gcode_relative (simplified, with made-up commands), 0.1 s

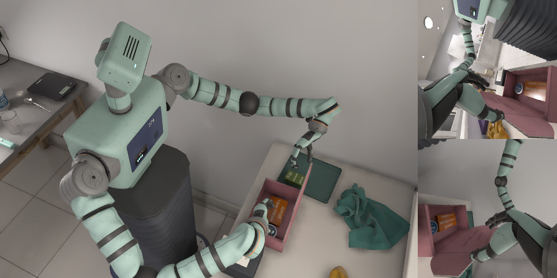R 512 -5 239, 40 43 -81, -42 87 25, 63, tips 13 2 105, 18 77 106, 3 78 105. L 537 249 237, 22 -42 -88, 51 82 -26, 59, tips 13 -4 105, 18 -77 106, 3 -75 105. Base. Camera 614 -583 1251, -31 59 -75, 90 44 -3

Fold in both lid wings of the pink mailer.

T1 G91 G1 X9.3 Y7.2 Z-0.8 A-0.9 B2.1 C2.2 S55.6
T1 M100 (thumb) -0.1 7.1 0.3
T1 M100 (index) 0.0 -2.6 0.2
T1 M100 (middle) 0.0 -2.2 0.0
T2 G91 G1 X2.0 Y-1.0 Z-0.2 A0.0 B0.1 C0.5 S59.3
T2 M100 (thumb) 0.1 6.4 0.0
T2 M100 (index) 0.0 -2.0 -1.0
T2 M100 (middle) 0.0 -2.1 0.0
